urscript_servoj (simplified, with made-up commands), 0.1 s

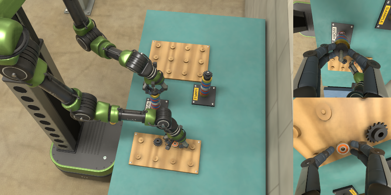R joints -5 17 66 -20 -50 -146, 622 -202 23, -3 2 -100, -94 34 4, 39, tips 0 -28 145, 12 28 146, -12 28 146. L joints -34 8 106 -22 -80 -148, 500 -15 187, 0 -1 -100, 100 1 0, 25, tips 0 21 144, 12 -22 146, -12 -20 146. Torso joints 764. Base. Camera 673 -815 1604, -13 47 -87, 99 16 -6
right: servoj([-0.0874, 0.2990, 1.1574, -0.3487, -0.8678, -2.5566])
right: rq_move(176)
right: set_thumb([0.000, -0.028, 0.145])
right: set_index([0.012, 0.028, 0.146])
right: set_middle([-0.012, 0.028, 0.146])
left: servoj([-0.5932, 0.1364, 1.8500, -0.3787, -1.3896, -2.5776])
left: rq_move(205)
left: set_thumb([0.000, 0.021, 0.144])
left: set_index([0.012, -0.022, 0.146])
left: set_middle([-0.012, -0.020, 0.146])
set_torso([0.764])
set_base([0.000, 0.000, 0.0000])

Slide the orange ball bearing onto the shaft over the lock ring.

right: servoj([-0.0875, 0.2977, 1.1616, -0.3486, -0.8709, -2.5576])
right: rq_move(189)
right: set_thumb([0.000, -0.022, 0.146])
right: set_index([0.012, 0.021, 0.147])
right: set_middle([-0.012, 0.021, 0.147])
left: servoj([-0.5867, 0.1299, 1.8584, -0.3696, -1.3838, -2.6044])
left: rq_move(235)
left: set_thumb([0.000, 0.003, 0.137])
left: set_index([0.012, -0.006, 0.141])
left: set_middle([-0.012, -0.005, 0.141])
